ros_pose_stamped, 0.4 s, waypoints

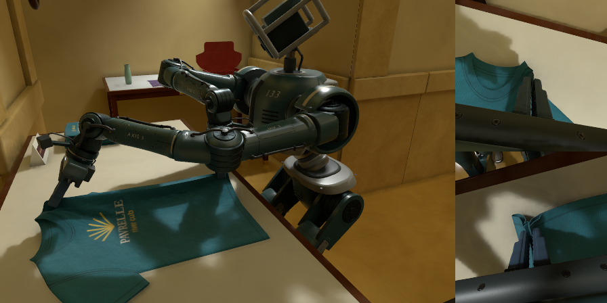R 303 91 61, 1 -1 -100, 3 100 -1, 8. L 727 80 67, 57 -2 -82, -3 -100 0, 4. Base. Camera 623 878 465, -37 -85 -37, -92 40 -1
right_pose: {position: {x: 0.3032, y: 0.0908, z: 0.0613}, orientation: {x: 0.013, y: 1.000, z: -0.005, w: 0.003}}
right_gripper: {position: 0.0077}
left_pose: {position: {x: 0.7274, y: 0.0804, z: 0.0671}, orientation: {x: 0.954, y: -0.013, z: 0.300, w: 0.006}}
left_gripper: {position: 0.0040}
base: {forward: 0.0000, left: 0.0000, turn_left: 0.000}

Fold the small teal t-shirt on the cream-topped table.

right_pose: {position: {x: 0.3033, y: 0.0909, z: 0.0858}, orientation: {x: 0.013, y: 1.000, z: -0.005, w: 0.001}}
right_gripper: {position: 0.0079}
left_pose: {position: {x: 0.7273, y: 0.0801, z: 0.0914}, orientation: {x: 0.954, y: -0.014, z: 0.300, w: 0.006}}
left_gripper: {position: 0.0000}
base: {forward: 0.0002, left: -0.0003, turn_left: 0.000}
